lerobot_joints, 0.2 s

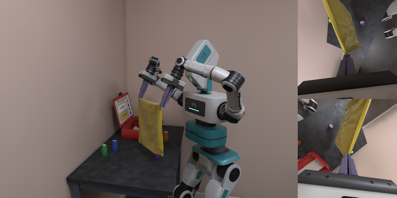R joints 134 52 -86 107 -71 102 -43, 428 -229 408, 42 6 -90, 89 17 43, 2. L joints 139 29 -93 99 -66 90 -34, 439 80 408, 42 -9 -90, -87 24 -43, 3. Torso joints 324. Base. Camera 1053 1092 669, -45 -87 -19, -89 46 0
{"right_j1.pos": 134.2, "right_j2.pos": 52.5, "right_j3.pos": -85.7, "right_j4.pos": 106.5, "right_j5.pos": -71.1, "right_j6.pos": 102.2, "right_j7.pos": -42.7, "right_grip.pos": 2, "left_j1.pos": 138.8, "left_j2.pos": 29.4, "left_j3.pos": -93.3, "left_j4.pos": 98.6, "left_j5.pos": -66.3, "left_j6.pos": 90.5, "left_j7.pos": -34.4, "left_grip.pos": 3, "t1.pos": 324.4, "forward.pos": 0.0, "left.pos": 0.0, "turn_left.pos": 0.0}

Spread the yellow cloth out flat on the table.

{"right_j1.pos": 132.6, "right_j2.pos": 51.8, "right_j3.pos": -86.2, "right_j4.pos": 104.6, "right_j5.pos": -74.2, "right_j6.pos": 100.3, "right_j7.pos": -43.1, "right_grip.pos": 4, "left_j1.pos": 137.5, "left_j2.pos": 28.8, "left_j3.pos": -94.1, "left_j4.pos": 96.7, "left_j5.pos": -69.2, "left_j6.pos": 88.8, "left_j7.pos": -34.4, "left_grip.pos": 5, "t1.pos": 324.4, "forward.pos": 0.0, "left.pos": 0.0, "turn_left.pos": 0.0}
